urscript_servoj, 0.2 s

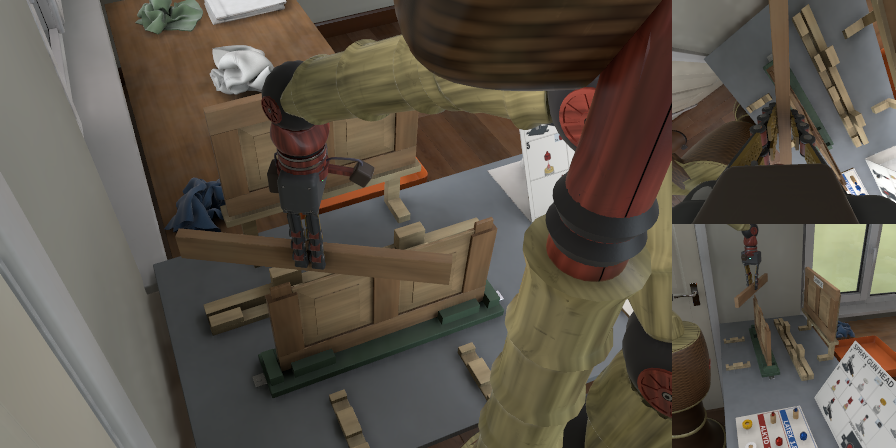R joints -26 -5 26 101 0 58 -38, 457 214 1128, -1 0 -100, 90 -44 -1, 18. Torso joints 243. Camera -162 338 1841, 67 -18 -72, -29 -95 -4
servoj([-0.4597, -0.0842, 0.4556, 1.7556, 0.0076, 1.0142, -0.6588])
rq_move(219)
set_torso([0.243])

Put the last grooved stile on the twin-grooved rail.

servoj([-0.3773, -0.0995, 0.4634, 1.7775, 0.0061, 1.0026, -0.9063])
rq_move(255)
